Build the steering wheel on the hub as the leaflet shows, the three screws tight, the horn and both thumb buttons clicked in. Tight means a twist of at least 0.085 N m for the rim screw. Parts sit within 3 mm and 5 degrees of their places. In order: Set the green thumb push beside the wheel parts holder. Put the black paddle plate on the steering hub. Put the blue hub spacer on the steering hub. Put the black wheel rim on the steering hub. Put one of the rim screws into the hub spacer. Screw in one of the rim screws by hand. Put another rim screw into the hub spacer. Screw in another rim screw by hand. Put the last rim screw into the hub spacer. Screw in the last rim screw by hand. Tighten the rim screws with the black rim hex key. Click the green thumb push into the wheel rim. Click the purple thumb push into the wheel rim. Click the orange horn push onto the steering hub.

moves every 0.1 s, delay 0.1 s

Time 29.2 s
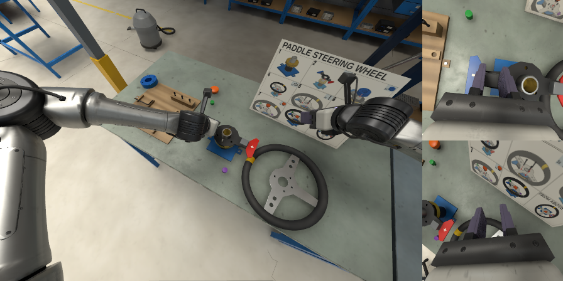C563 R581600324486577563598500521029e646569238 L500619330531576557588501452027e410553292 E500563

L500506500
L500506500
L500504500
L500500500
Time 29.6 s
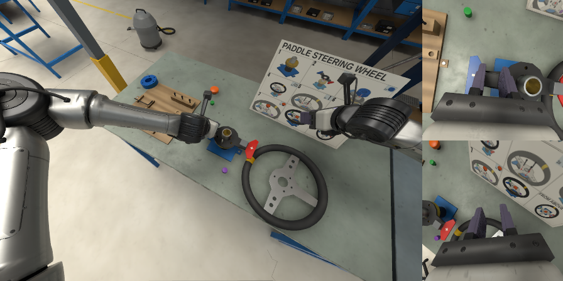C563 R581600324486577563598500521029e646570238 L500621330531576557587500452027e411554292 E500563

hold
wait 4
L499500500500500500513
hold
hold
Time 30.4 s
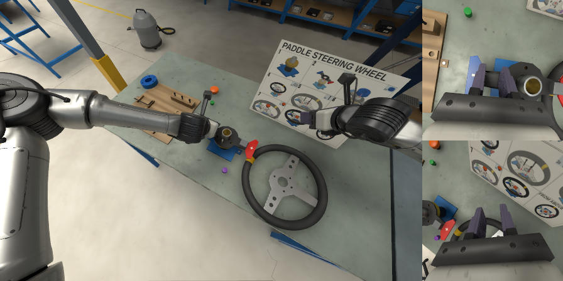C563 R581600324486577563598500521029e646569238 L500621330531576557588500452027e411554292 E500563

hold
L500500500
hold
hold
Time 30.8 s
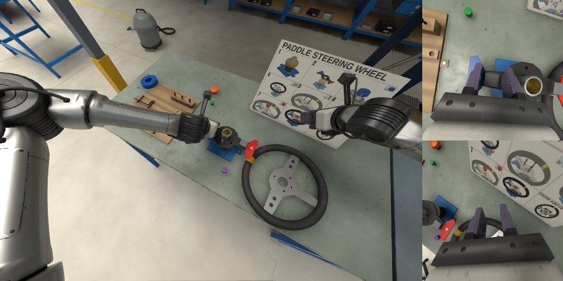C563 R581600324486577563598500521029e646569238 L500621330531576557588500452040e411554292 E500563

hold
L500490500
L498481501500499500540
L488477505500496500540
L475479509499492500540e484484490
L462481514499487500540e478485487
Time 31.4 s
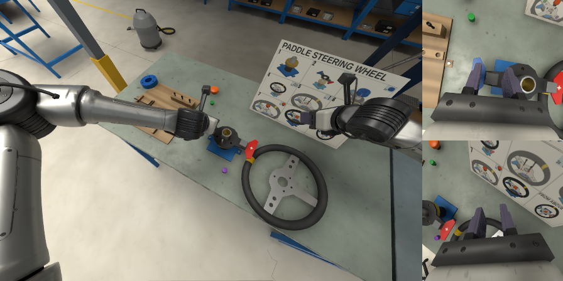C563 R581600324486577563598500521029e646569238 L498615331530576558589500454046e409550291 E500563

L452483518499484500540e474488485
L448485520499482500500e472491484
L447484520500482500500e475493484
L447485519500482501500e476494484
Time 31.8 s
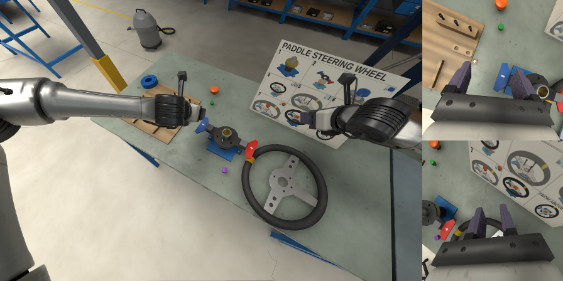C563 R581600324486576563598501521029e646569238 L479608337517577562596499474082e398545284 E500563

L447485518499482501500e478494484
L448484519499482500500e480496485
L448484519500482500500e482496485
L448484519500482500500e484496486
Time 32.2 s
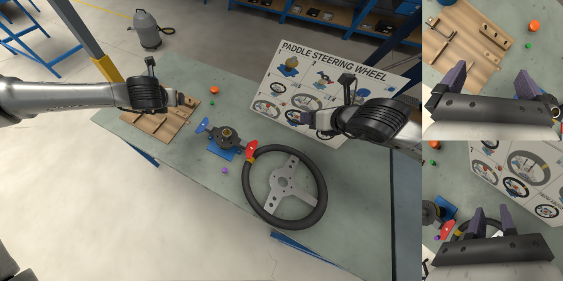C563 R581600324486577563598501521029e646569238 L457601345501578563600500499094e389543278 E500563

L448484519499482500500e486497488
L448484518499483500500e488497489
L448484518500483500500e491497491
L447486517500482500500e492498492
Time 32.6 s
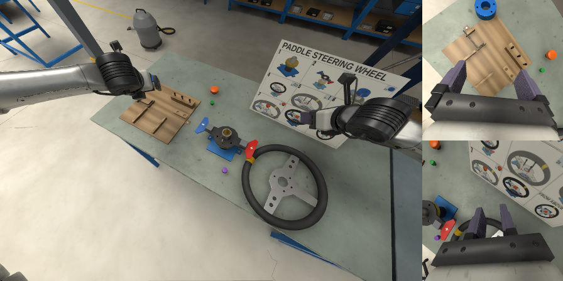C563 R581600324486576563598500521029e646569238 L435595353485578561597499525094e382542272 E500563

L447487515499481500500e494499494
L447492509499481500500e492501493
L446498501500481500500e489503491
L447507490500481500500e484505486
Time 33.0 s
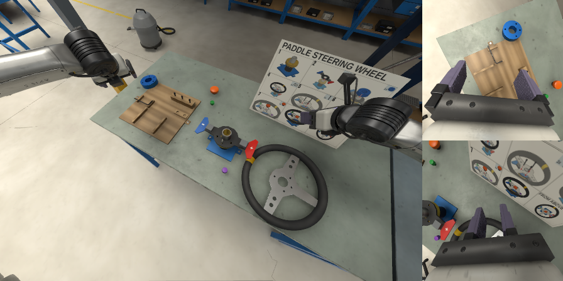C563 R581600324486577563598500521029e646569238 L413590359470579554587499550094e379541269 E500563

L449514482500482500500
L452519476499482500500
L454521473499483500500
L454521473500483500500
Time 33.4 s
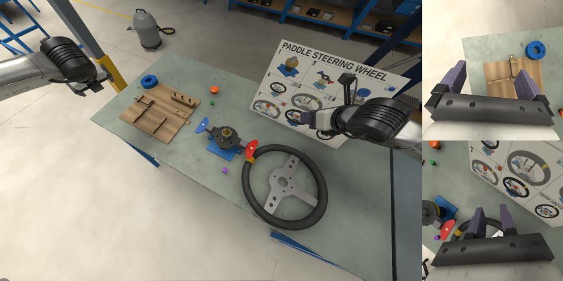C563 R581600324486577563598501521029e646569238 L392594353457579543571499571094e371545262 E500563

L454522473500483500500e480519480
L455521472500483500500e481521480
L455522472499483500500e483517479
L455521472500482499500e486513481
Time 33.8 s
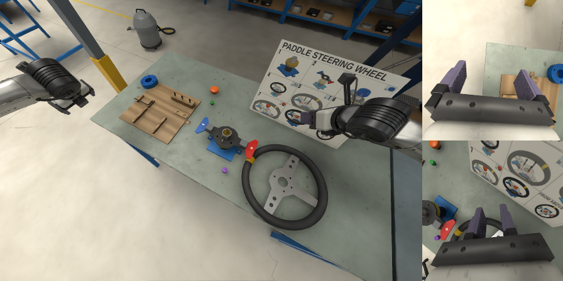C563 R581600324486577563598501521029e646569238 L373603341448579532551499586094e363552253 E500563

L454521473500482499500
L455522472500483500500
L455522472499483500500e489518482
L455521472500483500500
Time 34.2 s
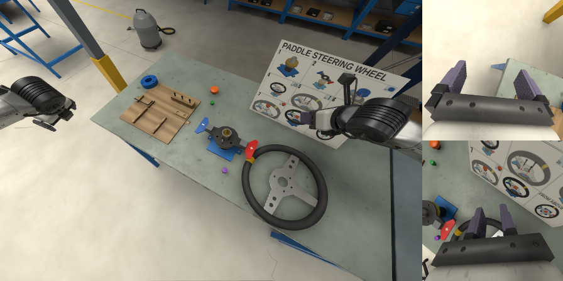C563 R581600324486577563598501521029e646569238 L354613329443580517528499596094e357558245 E500563

L456521473500483499500
L459519474500484499500
L463518477500486500500
L471514482500489500500
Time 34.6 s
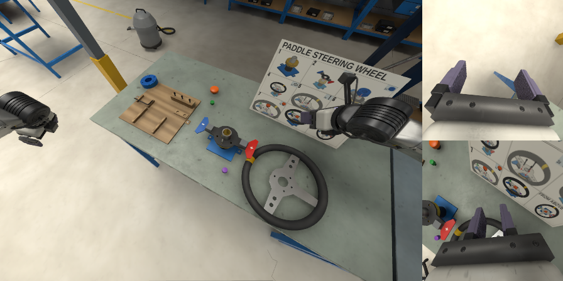C563 R581600324486577563598501521029e646569238 L335621318441581503504499600094e353564238 E500563

L479510487500492500500
L489505493500496500500
hold
hold
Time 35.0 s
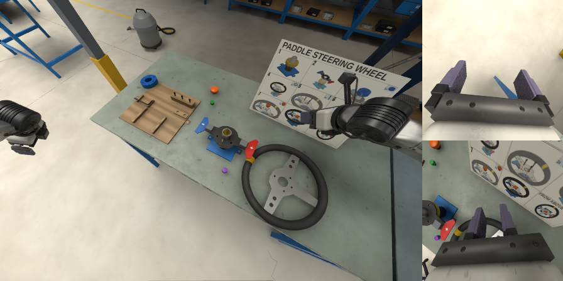C563 R581600324486577563598501521029e646569238 L326626312441581496492499600094e352566235 E500563

hold
B500501497
B502504489
B505508476
B507512463
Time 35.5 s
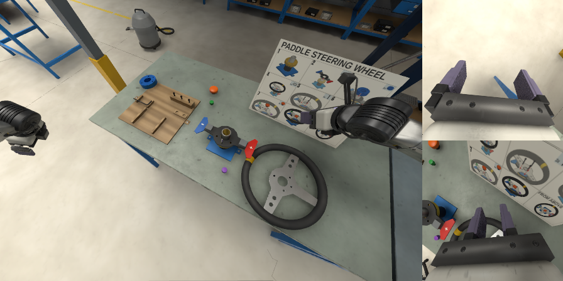C563 R581600323486577563598500521029e646569238 L326626312441581496492499600094e352566235 E500563

B508516452
B509520442
B510524433
B511527427
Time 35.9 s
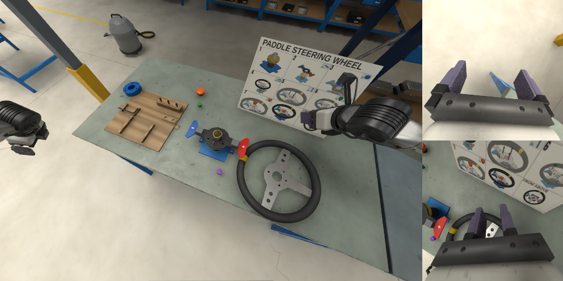C563 R581600324486577563598500521029e646569238 L326626312441581496492499600094e352566235 E500563

B510529423
B508531420
B506531420
B505530422
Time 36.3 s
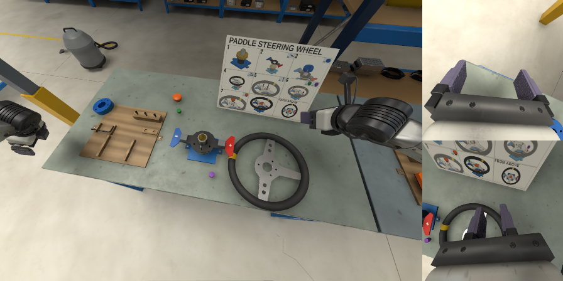C563 R581600324486576563598501521029e646569238 L326626312441581496492499600094e352566235 E500563

B503528427
B500526434
B499523442
B499518452
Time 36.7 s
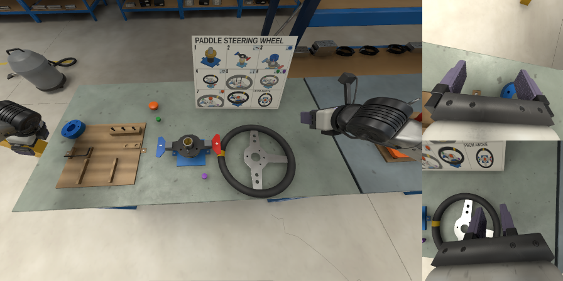C563 R581600324486576563598501521029e646569237 L326625312441581496492499600094e352566235 E500563

B499514463
B499509476
B499504488
hold
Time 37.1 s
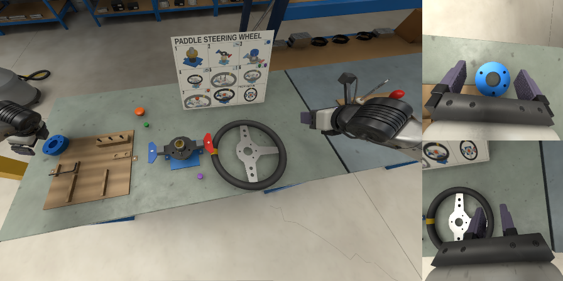C563 R581600324486576563598501521029e646569238 L326625312441581496492499600094e352566235 E500563

hold
hold
hold
hold
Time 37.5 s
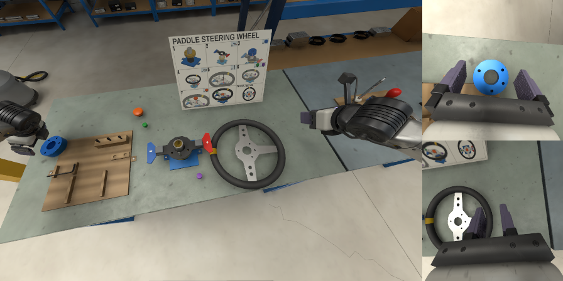C563 R581600324486577563598500521029e646569238 L326626312441581496492499600094e352566235 E500563

hold
hold
L502507501
L504515502
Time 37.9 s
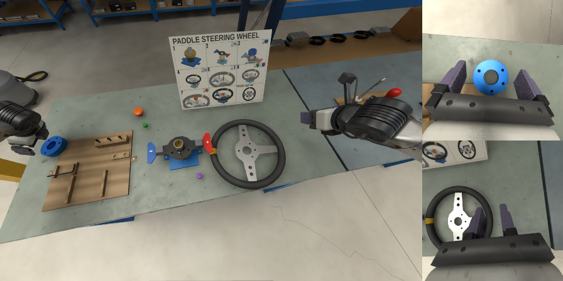C563 R581600324486577563598500521029e646569238 L326626312441581496492499600094e352566235 E500563

L504519501
L502516501
L500510500
hold
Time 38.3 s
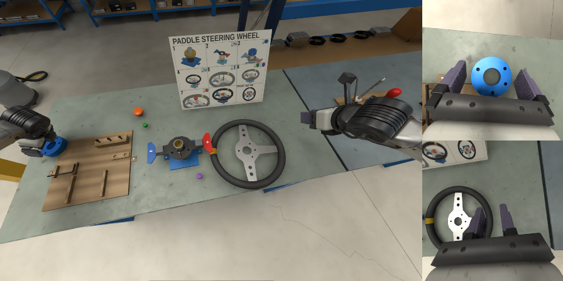C563 R581600324486577563598500521029e646569238 L327632312441581495492499600094e353567237 E500563

hold
hold
hold
L499502502501500500500
L498504503501500499500
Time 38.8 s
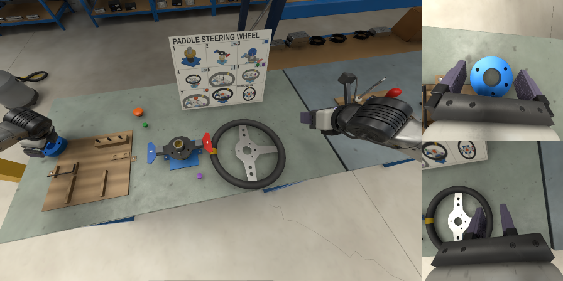C563 R581600324486577563598500521029e646569238 L327633312441581496492499600094e353568238 E500563

L498503502
L499502501
L500506500
L500510500
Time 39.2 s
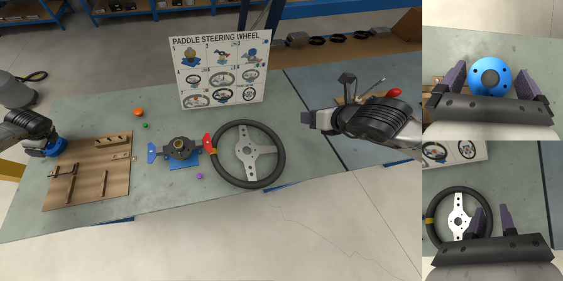C563 R581600324486577563598500521029e646569238 L326635313442581496492499600094e353568238 E500563

L500511500
L500509500
hold
hold
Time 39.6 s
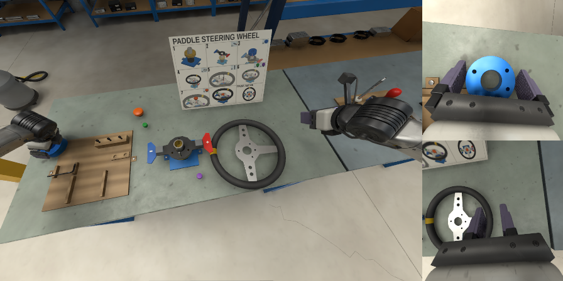C563 R581600324486577563598500521029e646569238 L326639313442581496492499600094e354569239 E500563

hold
L500500500501500500460
L500500500500500500460
L500500500500500500460
hold
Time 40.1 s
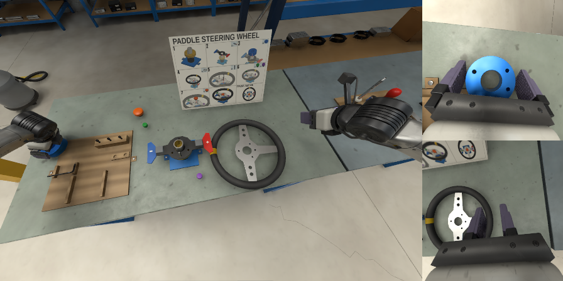C563 R581600324486577563598500521029e646569238 L326639313442581496492498600094e354569239 E500563

L500500500500500500460
L500500500500500500490
L500500500500500500490
L500500500500500500490
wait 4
L501491500
L503482500500501500500
L510478501501505500500
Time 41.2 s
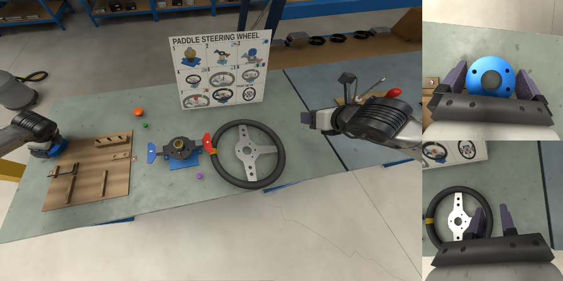C563 R581600324486577563598500521029e646569238 L326638313442581496492499600091e354569239 E500563

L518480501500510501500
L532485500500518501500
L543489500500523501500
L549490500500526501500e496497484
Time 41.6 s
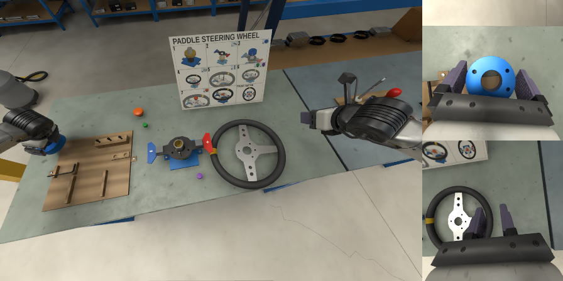C563 R581600324486577563598501521029e646569238 L334630313441581505506498600091e352568233 E500563

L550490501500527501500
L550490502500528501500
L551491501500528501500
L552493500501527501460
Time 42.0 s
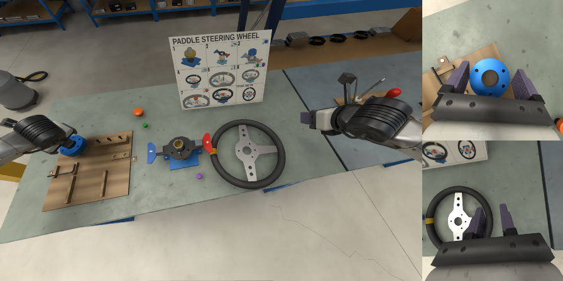C563 R581600324486577563598501521029e646569238 L355626313446580527544499590081e350567228 E500563

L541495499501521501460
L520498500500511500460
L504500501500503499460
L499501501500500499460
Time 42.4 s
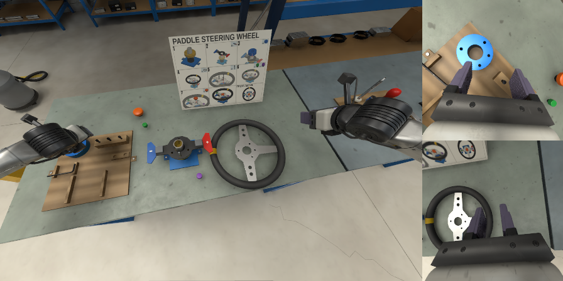C563 R581600324486577563598500521029e646569238 L371623313455578543568499573069e349568226 E500563

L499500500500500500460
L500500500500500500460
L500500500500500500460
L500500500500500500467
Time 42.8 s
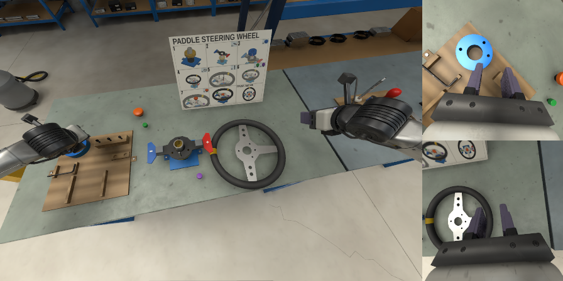C563 R581600324486577563598500521029e646569238 L371623313456579543568498573033e349568226 E500563

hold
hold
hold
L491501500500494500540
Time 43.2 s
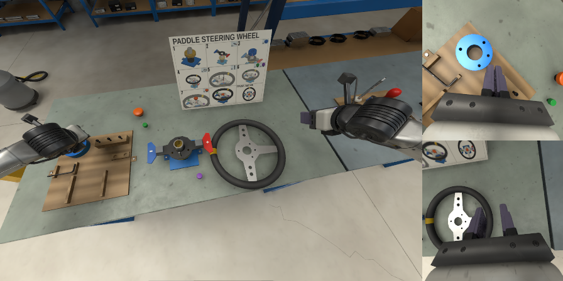C563 R581600324486577563598500521029e646569238 L371623313456579543568498573000e350568226 E500563

L482501500500487500540
L476502500499483500540
L475502500499482500540
L474502500499481501540
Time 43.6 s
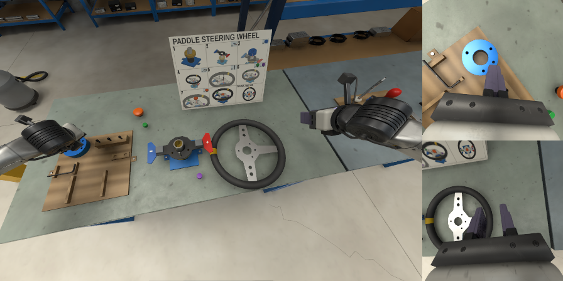C563 R581600324486577563598500521029e646569238 L365624313450579535556499583000e350568227 E500563

L475502500500482501540
L478507500500485500540
L483513499500488500540
L491518499499493500540
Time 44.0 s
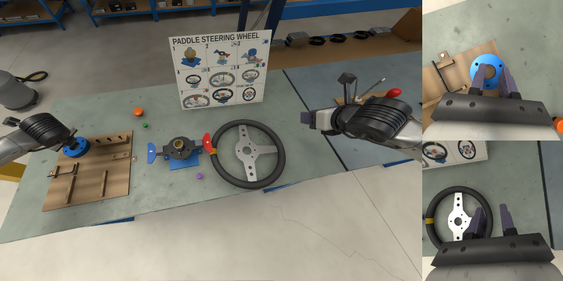C563 R581600324486577563598500521029e646569238 L354626313442579521534499594033e351568231 E500563

L497518500499497500540
L500512500500500500540
L500505500501500500534
hold
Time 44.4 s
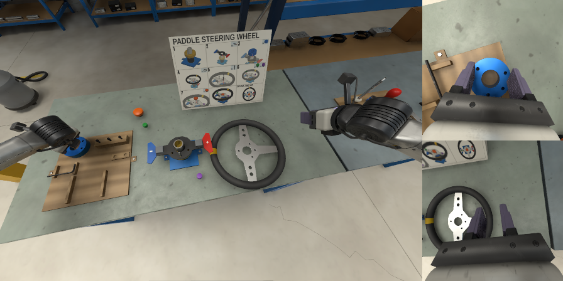C563 R581600324486577563598500521029e646569238 L352632313441579517528500596069e351569233 E500563

hold
hold
hold
L500501500499501501500
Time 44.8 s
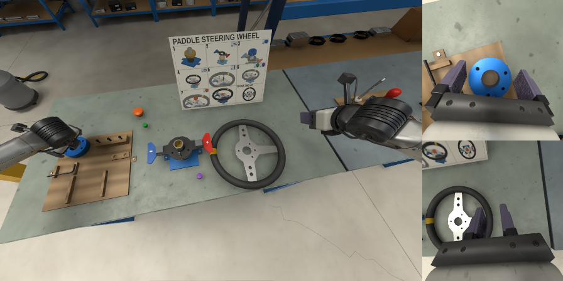C563 R581600324486577563598500521029e646569238 L352632313441579517528499596094e351569233 E500563

L500503500
L500508501
L500511501e502500504
L500511500e502499503
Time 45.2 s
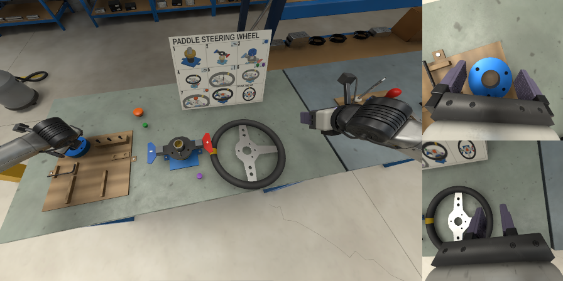C563 R581600324486577563598500521029e646569238 L352634313441579517528501596094e352569234 E500563

L500509500e501499503
hold
hold
L500500500
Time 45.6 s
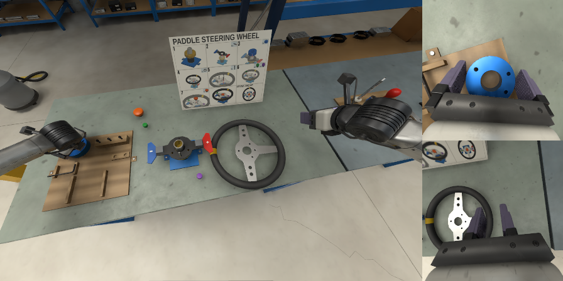C563 R581600324486577563598500521029e646569238 L352638313441579517528501596094e352569235 E500563

L500500500500500500460
L500500500500500500460
L500500500500500500460
hold
L500500500500500500490
L500500500500500500490
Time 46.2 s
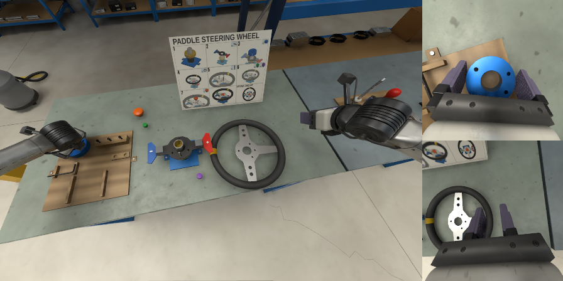C563 R581600324486577563598500521029e646569238 L352638313441579517528501596091e352569235 E500563

L500500500500500500490
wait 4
L500491500
L502482500500501500500
L507476500501504500500
L514476500500507500500
L526477501500513500500
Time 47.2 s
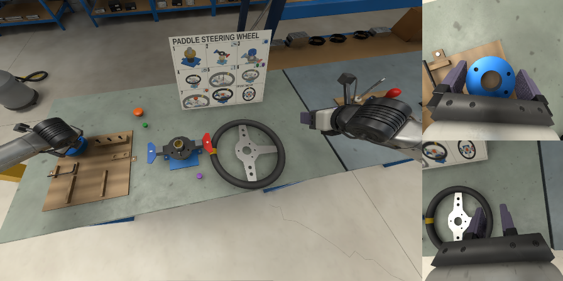C563 R581600324486577563598501521029e646569238 L353632313441579519531500595091e351568233 E500563

L537478501500520500500
L546477501500524500500
L549475500500526500500
L550475500500526500500
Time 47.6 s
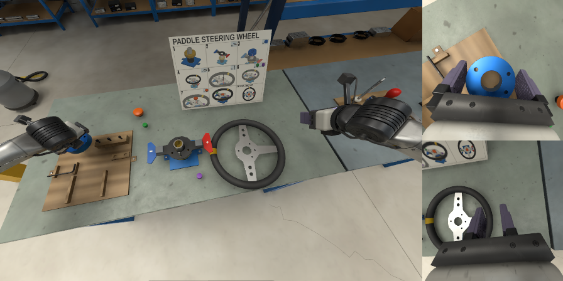C563 R581600324486577563598500521029e646569238 L367623313448579533554500584091e350567230 E500563

L550475500500526500500e501492501
L551475500500527499500e503490505
L551475500500527499500e502490505
L552477499500527500500e503492509
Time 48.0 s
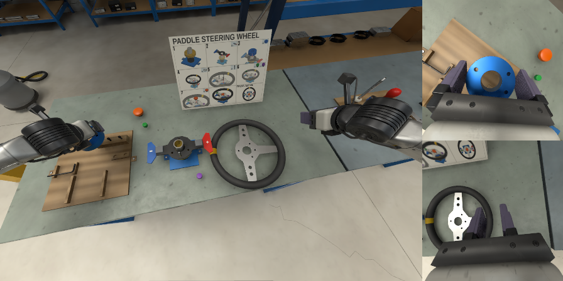C563 R581600324486577563598500521029e646569238 L388612313464579550581501558091e351564230 E500563

L552479499500526500500e505491513
L553484499500526500500e505490515
L553488499500527500500e508489518
L553494498500527500500e509490520
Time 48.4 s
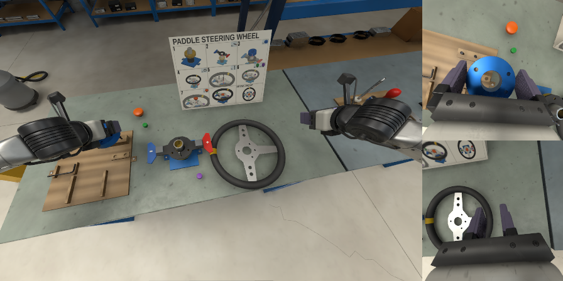C563 R581600324486577563598500521029e646570238 L410604313485579560597501524091e353561235 E500563

L553498497500527499500e511492522
L554502497500527499500e513491525
L554503497500527499500
L554504497500526500500
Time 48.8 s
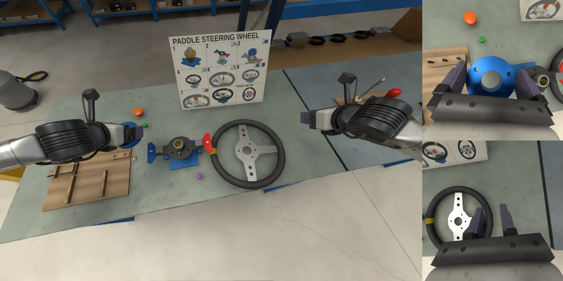C563 R581600324486577563598500521029e646569238 L432603311509578561599501485091e357557244 E500563

L554504496499526500500
L554504496499527500500e522492532
L552504496500527499500e523491530
L549503496500525499500e524492529
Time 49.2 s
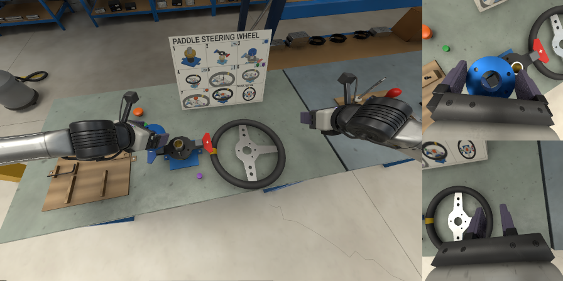C563 R581600324486577563598500521029e646569238 L454605310531579553586501449091e365554257 E500563

L543505496500521500500e523496527
L528511498500514500500e516502519
L513516499e508507511
L503512499500502500500
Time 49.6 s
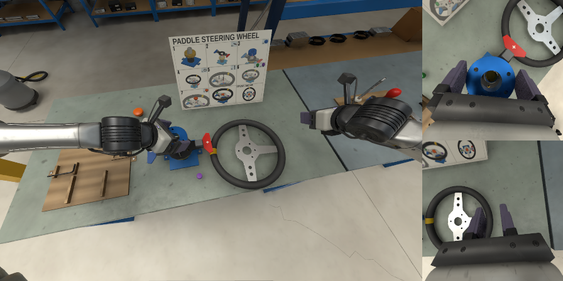C563 R581600324486577563598500521029e646569238 L472607308545579542567501426091e374553268 E500563

hold
hold
hold
hold
hold
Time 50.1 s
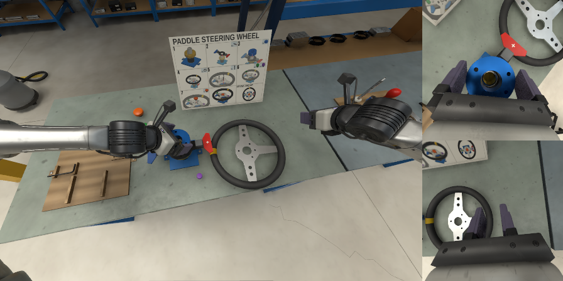C563 R581600324486577563598500521029e646569238 L473611308546579541566501425091e374554269 E500563

hold
L499500501499500500500
L499502502
L499503502499500500500
L500504501
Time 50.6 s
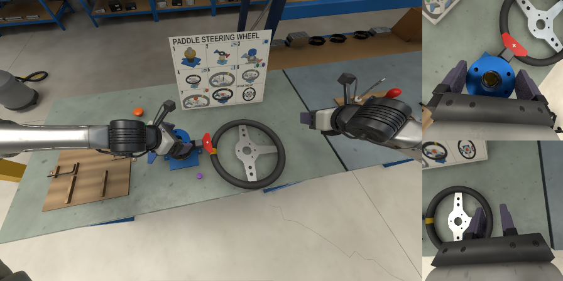C563 R581600324486577563598500521029e646569238 L472612308546579540566500425091e375554269 E500563

L500505500
L500505500
L499505499
L499505500
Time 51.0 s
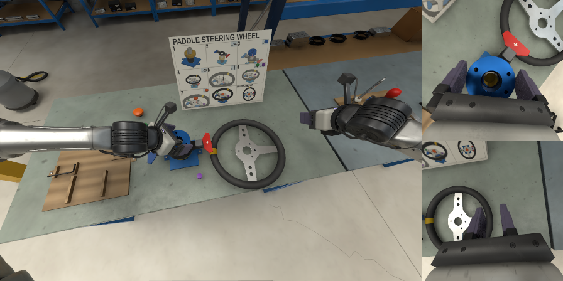C563 R581600324486577563598500521029e646569238 L472614309546579540566500425091e375556270 E500563

L500505500
L500505500
L500505500
L500506500
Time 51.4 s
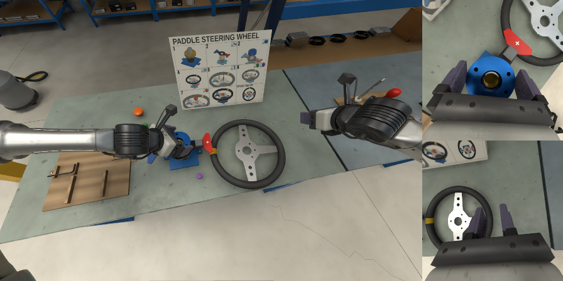C563 R581600324486577563598500521029e646569238 L472616308546579540566500425091e375558270 E500563

L500506500
L500505500
L500504500
L499505500
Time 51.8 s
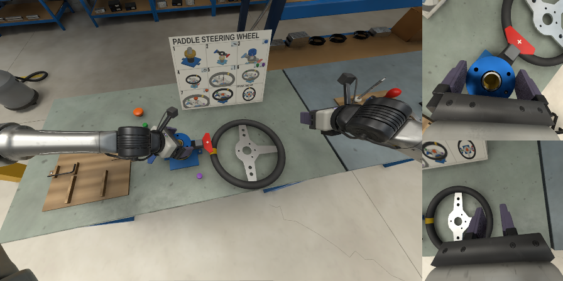C563 R581600324486577563598500521029e646569238 L472619308546579540566500425091e375560270 E500563

L499505500e502500501
L500504500
L500499500
hold
